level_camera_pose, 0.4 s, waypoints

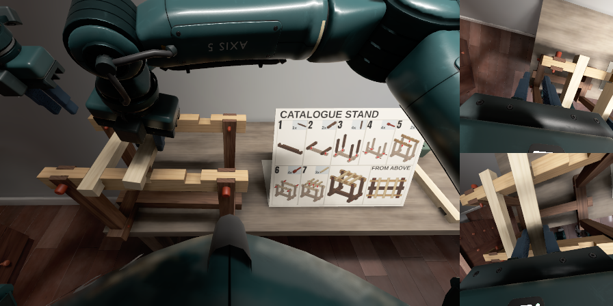R -153 256 259, -19 94 27, 98 21 -4, 28. L -350 230 336, 0 97 26, 100 0 0, 26. Base. Head 0 48. Camera 1357, 0 74 67, 100 0 0
R462564315481594527598521496028 L412557334500597526600500500026 B500500500 E500500

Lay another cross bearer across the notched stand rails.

R463565314481594527598521496000 L412557334500597526600500500027 E500499
